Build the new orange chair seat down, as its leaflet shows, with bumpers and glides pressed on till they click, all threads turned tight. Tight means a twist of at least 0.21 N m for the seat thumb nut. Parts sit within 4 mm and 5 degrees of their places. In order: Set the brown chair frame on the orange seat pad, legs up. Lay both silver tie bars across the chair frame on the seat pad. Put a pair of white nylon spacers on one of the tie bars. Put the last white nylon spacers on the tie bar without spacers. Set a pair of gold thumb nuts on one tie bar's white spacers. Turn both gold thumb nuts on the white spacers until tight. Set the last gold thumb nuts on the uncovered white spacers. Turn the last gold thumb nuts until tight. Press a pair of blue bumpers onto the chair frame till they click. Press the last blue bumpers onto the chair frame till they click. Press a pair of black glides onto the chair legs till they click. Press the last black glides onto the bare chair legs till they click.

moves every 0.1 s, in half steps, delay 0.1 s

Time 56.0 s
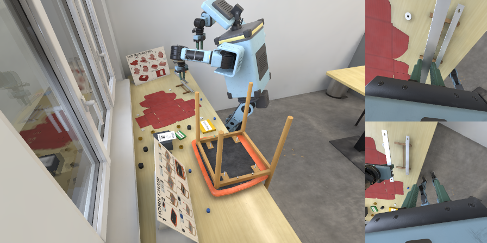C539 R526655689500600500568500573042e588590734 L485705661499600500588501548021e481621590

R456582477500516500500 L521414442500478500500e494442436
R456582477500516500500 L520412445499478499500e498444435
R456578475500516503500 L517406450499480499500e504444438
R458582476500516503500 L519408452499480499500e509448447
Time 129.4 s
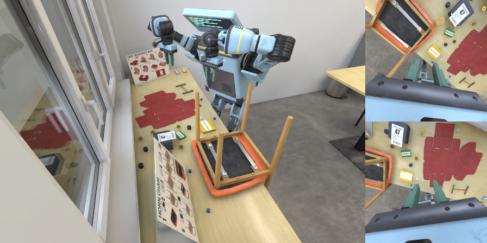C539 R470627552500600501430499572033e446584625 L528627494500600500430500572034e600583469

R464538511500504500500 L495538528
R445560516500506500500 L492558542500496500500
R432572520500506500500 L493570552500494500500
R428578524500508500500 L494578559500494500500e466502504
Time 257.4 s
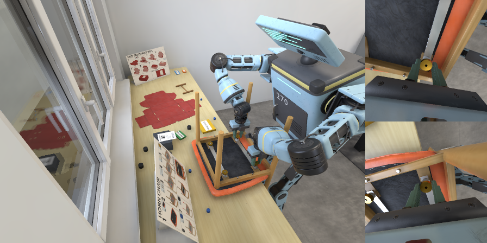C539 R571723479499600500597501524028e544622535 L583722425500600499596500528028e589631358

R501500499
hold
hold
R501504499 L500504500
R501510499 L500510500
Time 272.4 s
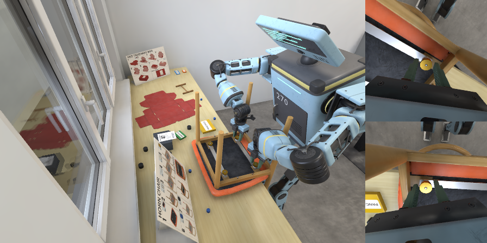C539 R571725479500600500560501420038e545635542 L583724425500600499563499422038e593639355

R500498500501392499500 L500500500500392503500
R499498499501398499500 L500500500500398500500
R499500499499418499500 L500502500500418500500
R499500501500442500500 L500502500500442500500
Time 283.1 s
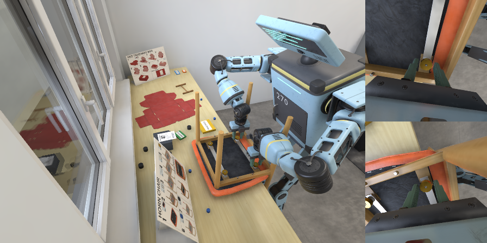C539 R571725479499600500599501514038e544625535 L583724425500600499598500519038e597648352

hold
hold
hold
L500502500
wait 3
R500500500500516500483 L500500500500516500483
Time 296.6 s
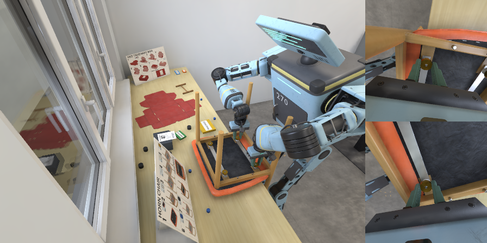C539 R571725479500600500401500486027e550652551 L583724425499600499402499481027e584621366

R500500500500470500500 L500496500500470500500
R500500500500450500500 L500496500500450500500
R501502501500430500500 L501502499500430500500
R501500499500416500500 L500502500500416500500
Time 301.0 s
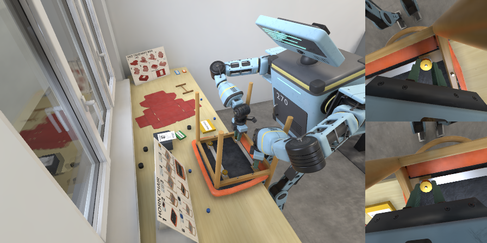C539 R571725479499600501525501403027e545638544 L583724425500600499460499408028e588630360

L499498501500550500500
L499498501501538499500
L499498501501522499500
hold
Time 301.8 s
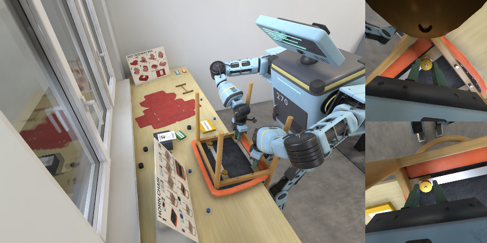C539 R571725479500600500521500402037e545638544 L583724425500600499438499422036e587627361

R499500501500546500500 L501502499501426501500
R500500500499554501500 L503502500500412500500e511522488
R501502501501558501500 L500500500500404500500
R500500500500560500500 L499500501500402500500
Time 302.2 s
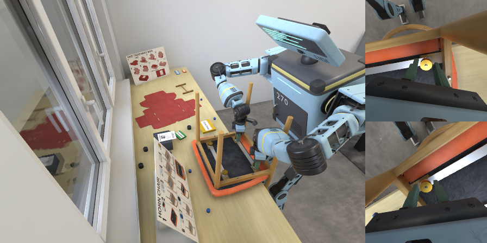C539 R571725479500600500485500401037e546641546 L583724425500600499491499400038e589632359

R500502500500560500500 L501502499500402500500
R500500500499560501500 L500500500499402501500
R500500500500560500500 L500500500499402501500e509524492
R500500500500558500500 L500500500499402501500
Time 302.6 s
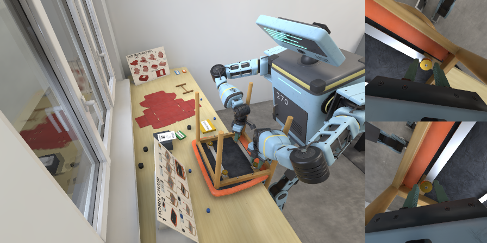C539 R571725479500600500443500418037e548645548 L583724425500600499560499420038e592638356

R500500500500558500500e504512504 L500500500501402501500
R500498500501558501500 L500500500501402501500
R500500500501556501500 L501500499500408500500
R500502500500546500500 L500502500499426501500
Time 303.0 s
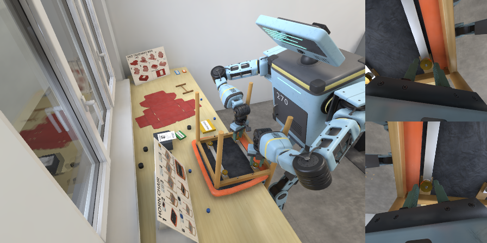C539 R571725479500600501413500450037e548649549 L583724425500600499598500482038e595644353

R500500500500532500500 L499500501499448501500e503510500
R500500500500516500500 L500500500500472500500
R500500500
hold
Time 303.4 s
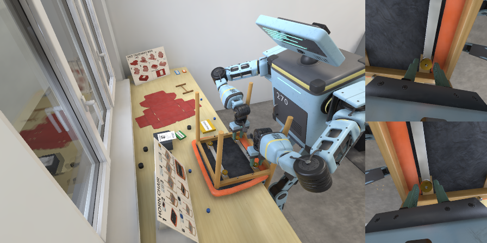C539 R571725479500600500405500469037e549651550 L583724425500600499599500515038e596647353

hold
hold
R500476500 L500476500
R500450500 L500450500
R499428499 L497428500
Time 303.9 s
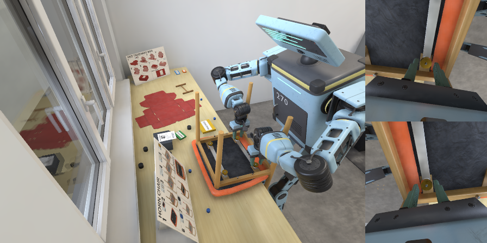C539 R571722479500600500405500468037e549650551 L583721425500600499599500514038e596646352

R499418501500502500500 L497418500500498500500
R490422504500514500500e494452511 L492422494500486500500
R481436509500526500500e496458517 L487436488500474500500
R475452511500534500500 L483452483500466500500e508468485
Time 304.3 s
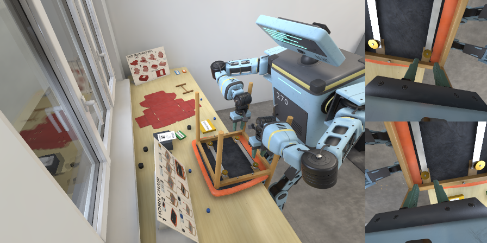C539 R570705479499600500403500475037e548641552 L582704424499600499598501522038e597637350

R474464510500536500500 L481466482499464499500
R471468510500538500500 L481470482500462500500
R472470511500538500500 L481472482501462499500
R472468511500538500500 L480470480500462500500
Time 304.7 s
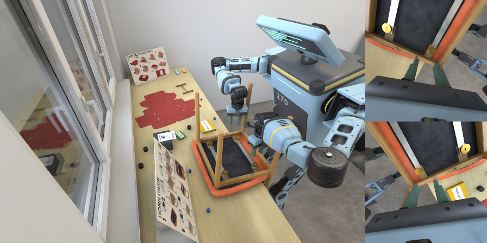C539 R564697482500600500400500503037e548636557 L578696420500600499588501548038e599632347

R475470511500538500500 L480470480500462500500
R474470513500538500500 L480470483500464500500
R472470511500536500500 L480472483500464500500
R472470511500536500500 L481472482500462500500
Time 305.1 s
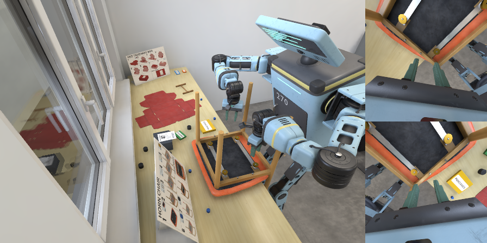C539 R558690484500600500405500531037e549633561 L574689416500600500571500570038e601629345

R474470510500538500500 L481470482500462500500e509478492
R474466510500538500500 L481466482500464500500
R475462511500536500500e505474512 L481464482500462500500
R477452510500536500500 L484456485500462500500
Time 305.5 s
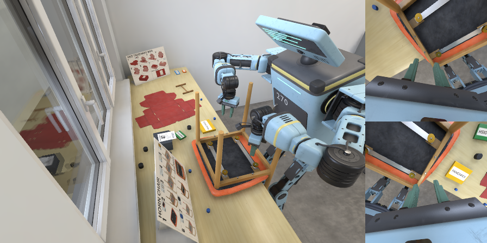C539 R552683486500600500418500557037e550629564 L570682412500600500548500588038e603625343

R480442507500538500500 L485444486500464500500
R484430506501538499500 L488430489500464500500
R487418506500536500500 L489416491500462500500
R493406504500534500500 L493404493500464500500e507448505
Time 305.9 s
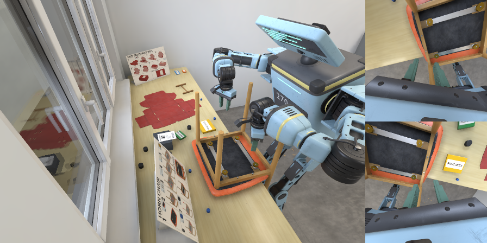C539 R548669488500600500437500578037e551623565 L567669409500600500522500598038e605619342

R494396502500534500500 L496398496500466500500e507442507
R497392500500534500500 L499394499500468500500
R500394500500532500500e510434491 L500394500500470500500
R500396500500528500500e519420491 L500396500500472500500
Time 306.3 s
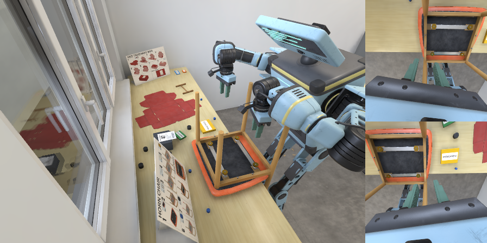C539 R547646489500600500459500591037e552612564 L566646408500600501496499600038e606608344

R500406500501526499500e523420493 L500406500499474499500
R499430499500520500500e523436493 L500428500500480500500e506452516
R499456501500512500500e516462497 L499456499500486500500e513458512
R500476500500506500500 L497476500e511472506
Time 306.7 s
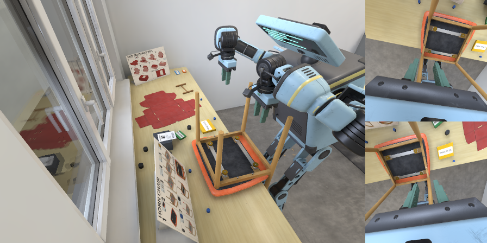C539 R547628489500600500475500597037e557596563 L567628408500600500479499598038e608597347

L499494501
hold
L500498500500500500500
R500500500
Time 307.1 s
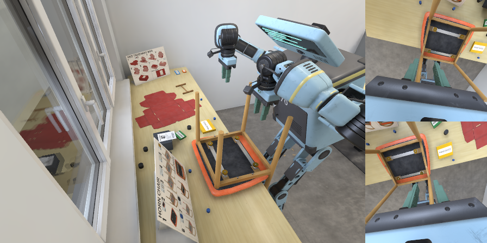C539 R547626489500600500477500597037e557594562 L566626409500600500477500597038e609593348

Le510484502
Le520468504
Le525462504
Le525462507
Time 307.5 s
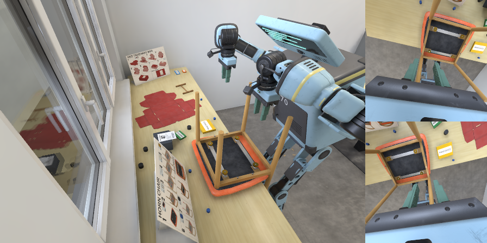C539 R547626489500600500477500597037e557594562 L566626409500600500477500597038e611590348

Le522464510
Le522466510
hold
hold
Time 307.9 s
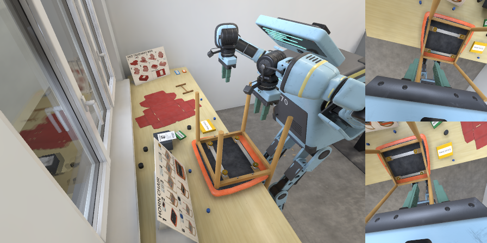C539 R547626489500600500477500597037e558594562 L566626409500600500477500597038e616582350

hold
hold
Re512480505
Re522464507
Re525460504
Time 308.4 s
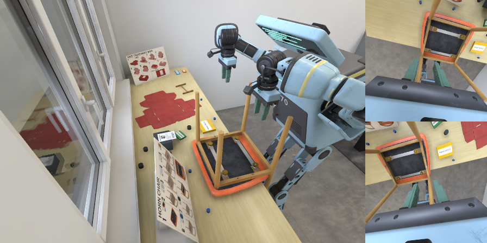C539 R547627489500600500477500597037e558592562 L566626409500600500477500597038e616581350

Re525462504
Re525462502
Re527460497
Re523468499
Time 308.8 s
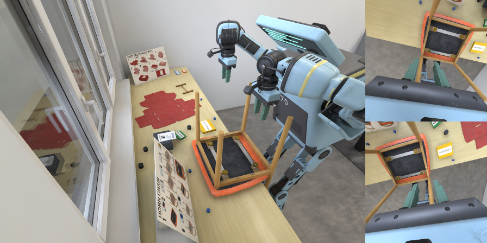C539 R547626489500600500477500597037e564583563 L566626409500600500477500597038e616581351

hold
hold
hold
hold
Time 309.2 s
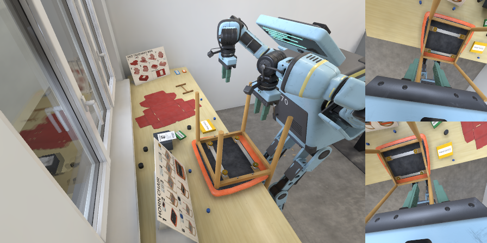C539 R547627489500600500477500597037e567579563 L566626408500600500477500597038e616581351

hold
R501514510 L482502486500500503500
R500530521 L458506470498500507500
R498546534 L436508455497500508500
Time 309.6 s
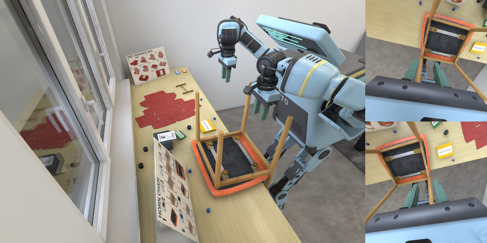C539 R547628489500600500477500597037e567580564 L565626407499600500477499597038e616582350

R497558542e506530543 L421508447496500511500
R497566548e508534546 L414510442498500513500e486516499
R498568549e510538547 L413512438496500514500e483514502
R500568551e510542547 L413510438496500514500e480514504
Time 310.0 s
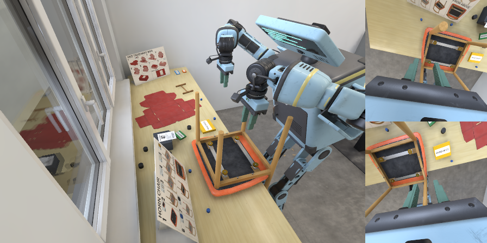C539 R546640498500600500477500597037e568587573 L549628396492600499477499597038e613586350

R498570552e513544548 L412514439496500514500e476518506
R497572551e514546546 L412524439496500514500e474520507
R497570551e517546546 L416536441496500514500
R498568549e517546541 L424550447495500512500
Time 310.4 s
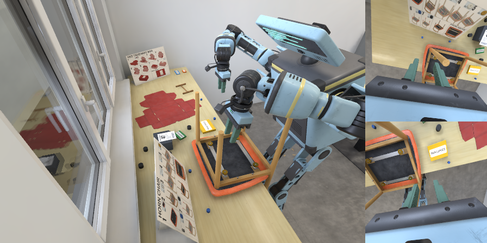C539 R546655509500600500477500597037e570596583 L530632383482598496477499597038e608590351

R500568551e520544538 L435566456496500511500
R500570551e524542540 L448582466497500508500
R498570552 L463594474498500507500
R498570552 L478602484
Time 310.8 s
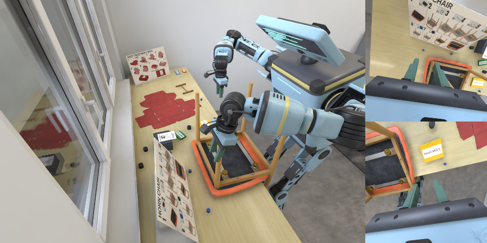C539 R545670521500600500477500597037e575606592 L516645373475597494477500597038e602597352

R500570551e530554534 L489604491500500503500
R500570551e531552532 L495604497e491544492
R498570552e534550529 L500606500e490540495
R495566552e534542526 L500600503e493538498
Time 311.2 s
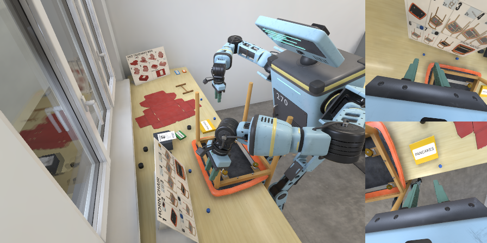C539 R545686532501600500477500597037e581618599 L512668370474596494477500597038e600608349

R498572552 L503610500e489548499
R498568549 L500602500e489546502
R499570547 L500606500e487548506
R499568538 L500602500e487550509
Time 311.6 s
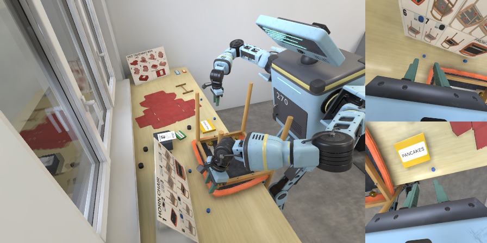C539 R544701543500600500477500597037e587625604 L512691370473596494477500597038e597617350

R500568530 L501600499e487550512
R500564518e499522499 L501594501
R499558511 L500582500
R500544506 L500562500
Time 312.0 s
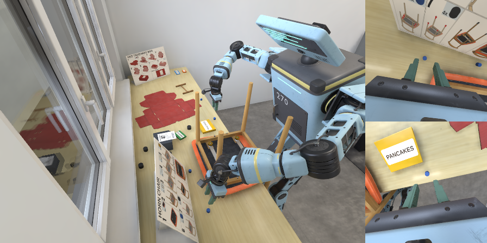C539 R544716550500600500477500597037e588629604 L512713371473596494477500597038e594628352

R499530501 L500542500
R500516500 L500520500
L500506500
hold
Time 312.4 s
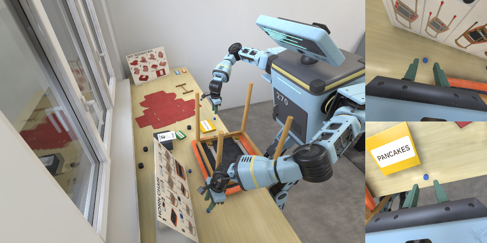C539 R544723550500600500477500597037e587631603 L512723370473596494477500597038e593635354

hold
R501516499 L501522501
R503534500500502500500 L501544501500502500500
R503544500 L501556501
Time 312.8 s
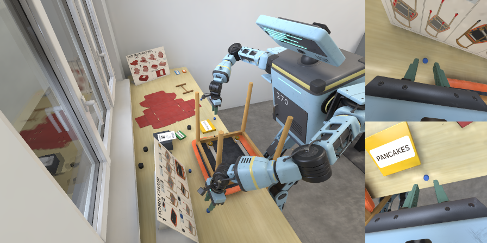C539 R544726550500600500477500597037e586631603 L513726371473596494477500597038e592636355

R501544499 L500552500
R501542501 L500546500e490524516
R501536501500500503500 L500534500
R500530500 L500518500
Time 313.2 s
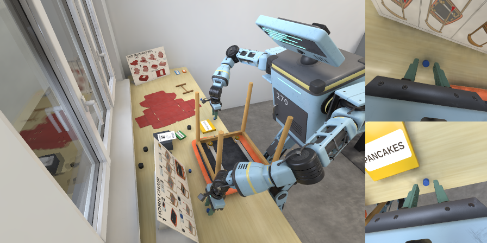C539 R544735550500600500478500597037e582634601 L512737371473596494478500598038e591643358

R500524500
R500514500
Re503508500
hold
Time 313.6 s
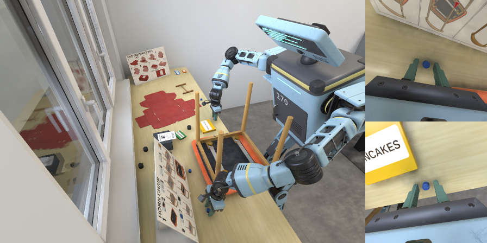C539 R544739550499600500478500597037e581636599 L512738371473596494478500597038e590644359

hold
R500502500501500499462 L500502500500500500462
R501504499 L500504500
hold
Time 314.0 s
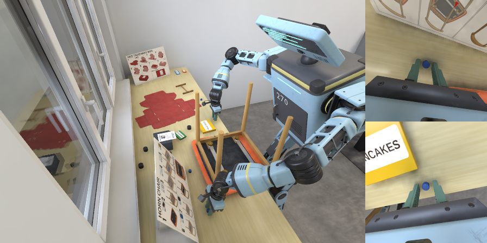C539 R544740550500600500478500597026e581637599 L512738371473596494478500597022e590644359

hold
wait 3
R500502503
hold
hold
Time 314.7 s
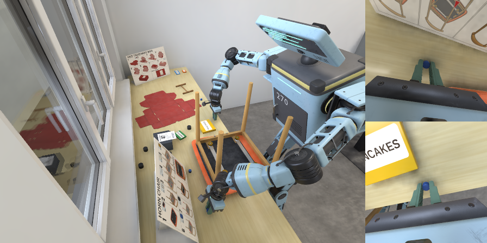C539 R545740550500600500478500597017e581637599 L512739371473596494478500597017e590644359

hold
R500482500 L500476500
R500462500 L499452501
R499448499 L497432500
R500442500 L500428500
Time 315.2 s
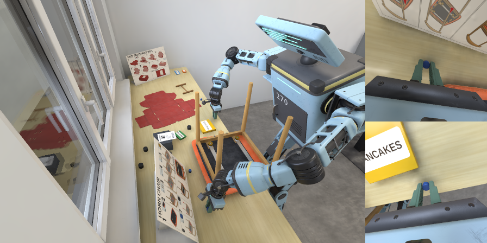C539 R545736550500600500478500598017e583636601 L512733371473596494478500597017e591641357

R500434500 L499414499e510444481
R499428499499500499500 L499404499
R499422487 L499394501
R502420475 L501392501
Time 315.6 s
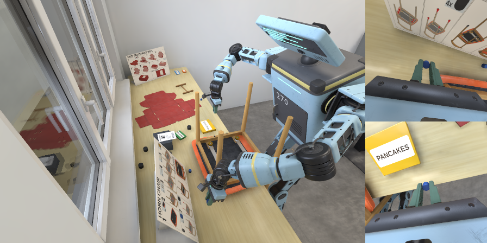C539 R544721550500600500478500597017e588632604 L512715371473596494478500597017e594630353

R501424456 L500390500e513440488
R501430441 L499390501e512440495
R501434432 L497390500e511446498
R501436432 L497388500
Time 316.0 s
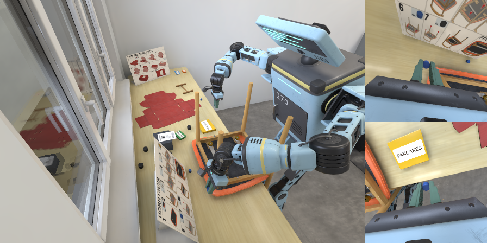C539 R545705541500600500478500597017e587629603 L512691371473596494478500598017e597617350

R501438432e451476469 L500392500
R501434435500498500500e452470467 L500390500
R501430438 L499390501
R501430438 L503390503e506452513
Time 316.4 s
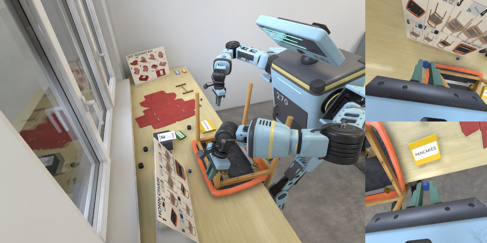C539 R545690527500600500477500597017e577624597 L512667371473596494478500598017e600607349

R501428441 L512392511499498499500e508450515
R501426443 L526398520499498496500e512450513
R502426448 L545414533502500493500
R502420451 L561422545502500490500
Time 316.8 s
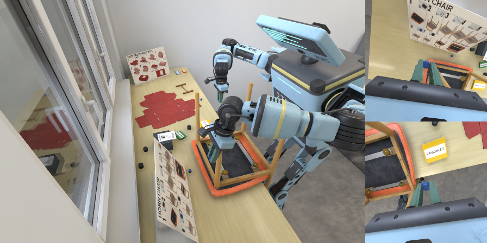C539 R546675514500600500477500597017e568616588 L515643374474596493477501597017e602597352

R501420453 L576448553502500487500
R500418455 L586466561504500486500e530468495
R500418457 L592482562504498486500e532470493
R501416459 L595488565504498486500
